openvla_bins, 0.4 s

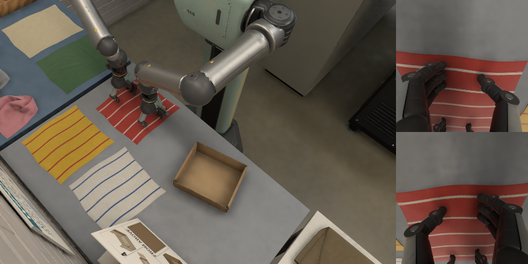R -330 -167 1441, -8 51 86, 66 -62 42, 59, tips 0 -39 145, 23 37 146, 0 38 146, -23 38 146. L -201 -57 1389, -8 51 86, -66 62 -43, 59, tips 0 39 145, 23 -38 146, 0 -38 147, -23 -38 146. Base. Camera 1202, 8 -50 -86

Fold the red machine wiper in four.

128 128 128 128 128 128 100 128 132 128 128 123 128 128 123 128 128 124 128 128 128 129 128 128 128 99 128 124 128 128 132 128 128 133 128 128 133 128 128 128 128
